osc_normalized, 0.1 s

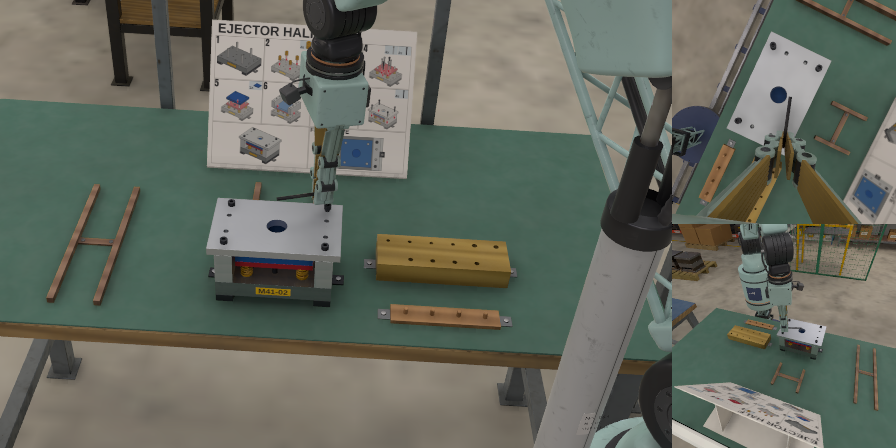R 670 363 166, -1 3 -100, 99 14 0, 5. Base. Camera -533 551 1069, 77 -14 -63, -14 -99 5

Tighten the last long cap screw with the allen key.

[0.000, 0.000, 0.000, 0.005, 0.004, 0.000, 0.49, 0.000, 0.000, 0.000]
